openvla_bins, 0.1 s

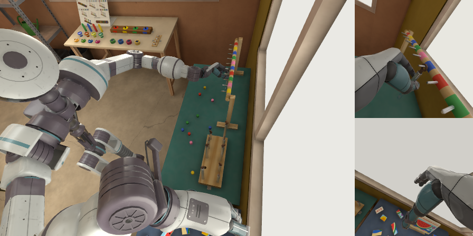R 70 231 450, 13 54 83, 96 15 -24, 119, tips 21 -14 152, 30 130 154, 6 130 155. L 346 -299 1318, 88 43 18, -30 83 -47, 5, tips 22 -40 153, 24 -77 155, 9 -56 78. Base. Camera 1253, -13 -54 -83

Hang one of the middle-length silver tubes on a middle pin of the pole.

128 128 128 128 128 128 255 128 128 128 128 128 128 128 128 128 128 128 128 128 128 128 31 127 128 128 128 129 128 128 128 130 128 128 128
